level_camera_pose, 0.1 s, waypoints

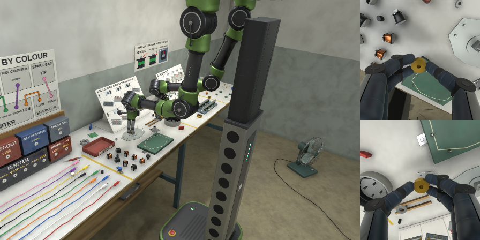R -52 800 1629, -1 100 -1, -74 -2 -68, 17, tips 0 -17 145, 12 17 146, -12 17 146. L -214 794 1405, 1 100 -3, 1 2 100, 16, tips 0 17 144, 12 -16 146, -12 -17 146. Base. Camera 914, 4 45 89, 100 -9 0
R487700657499600499426498432017t500500500i500500500m500500500 L447699601501600497501502600016t500500500i500500500m500500500 B500500500

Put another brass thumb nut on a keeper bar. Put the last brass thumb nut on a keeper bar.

R484699658500600500511500401002t500511496i500492497m500490497 L452698609499600500450500586002t500490496i500508497m500507497
